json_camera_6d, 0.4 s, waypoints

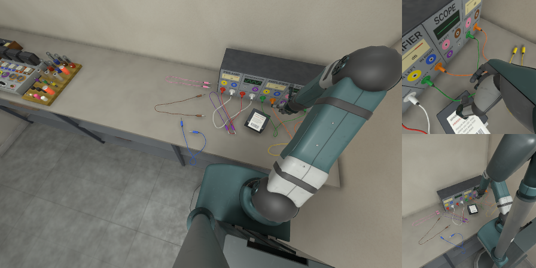R 440 -147 886, -40 -12 91, 87 26 42, 24, tips 17 20 107, 17 73 108, 6 43 74. Base. Camera 1756, 0 -41 -91
{"arm": {"position": [0.440, -0.147, 0.886], "rotation": [0.282, -0.960, -0.001, 0.871, 0.255, 0.420], "gripper": 0.024, "thumb": [0.017, 0.020, 0.107], "index": [0.017, 0.073, 0.108], "middle": [0.006, 0.043, 0.074]}, "base": [0.000, 0.000, 0.000]}

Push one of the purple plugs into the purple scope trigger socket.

{"arm": {"position": [0.334, -0.119, 0.879], "rotation": [-0.211, -0.977, -0.028, 0.877, -0.202, 0.437], "gripper": 0.024, "thumb": [0.016, 0.020, 0.107], "index": [0.016, 0.073, 0.108], "middle": [0.006, 0.043, 0.074]}, "base": [0.000, 0.000, 0.000]}
